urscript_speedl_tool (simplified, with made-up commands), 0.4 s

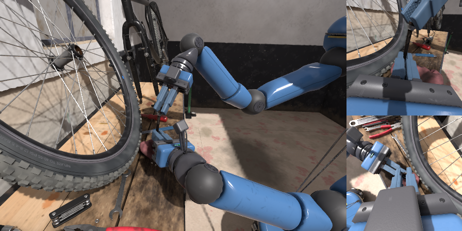R -29 207 508, -40 72 -57, -90 -20 38, 13. L -38 288 490, -47 4 88, 87 17 46, 7. Camera 373, 1 41 91, 100 -3 0

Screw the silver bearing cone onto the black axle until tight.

right: speedl(in_tool([0.000, 0.003, 0.004, 0.22, -0.29, 0.09]), a=5)
right: rq_move(255)
left: speedl(in_tool([0.000, 0.000, 0.000, 0.00, 0.00, 0.00]), a=5)
left: rq_move(255)
